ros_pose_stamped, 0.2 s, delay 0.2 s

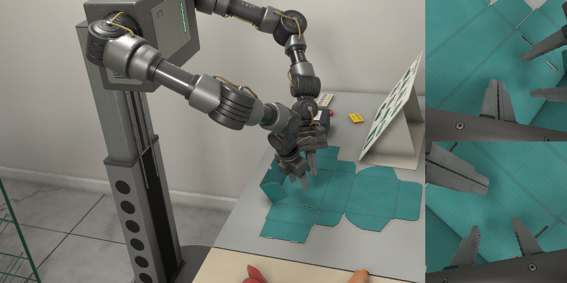R 510 -10 47, 13 24 -96, 82 -57 -3, 50. L 541 51 52, 22 -46 -86, -86 -51 6, 0. Base. Camera 890 -1364 1031, -39 78 -49, 92 38 -12
right_pose: {position: {x: 0.5099, y: -0.0101, z: 0.0470}, orientation: {x: -0.879, y: -0.456, z: -0.114, w: 0.076}}
right_gripper: {position: 0.0505}
left_pose: {position: {x: 0.5410, y: 0.0514, z: 0.0522}, orientation: {x: 0.843, y: -0.469, z: 0.214, w: 0.154}}
left_gripper: {position: 0.0000}
base: {forward: 0.0000, left: 0.0000, turn_left: 0.000}

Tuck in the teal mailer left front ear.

right_pose: {position: {x: 0.5393, y: 0.0061, z: 0.0306}, orientation: {x: -0.735, y: -0.654, z: -0.131, w: 0.124}}
right_gripper: {position: 0.0504}
left_pose: {position: {x: 0.5060, y: 0.1146, z: 0.0820}, orientation: {x: 0.942, y: -0.184, z: 0.244, w: 0.143}}
left_gripper: {position: 0.0002}
base: {forward: -0.0001, left: 0.0000, turn_left: 0.000}
